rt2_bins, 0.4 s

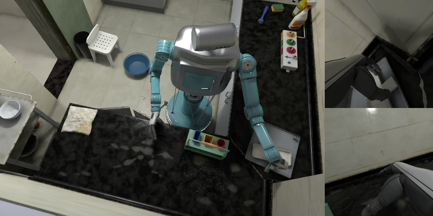R 492 -174 135, 58 66 -47, 81 -55 23, 96, tips 15 -12 123, 21 106 124, 4 106 125. L 537 558 82, -8 0 -100, -5 -100 1, 55, tips 15 -12 124, 21 -82 125, 4 -82 126. Base. Camera 898 -67 1449, -40 -10 -91, -21 98 -1

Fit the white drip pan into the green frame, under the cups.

0 128 128 128 128 128 128 0 128 128 128 128 128 128 128 128 128 126 129 101 130 127 128 109 128 128 128 128 128 128 128 128 128 128 128 128
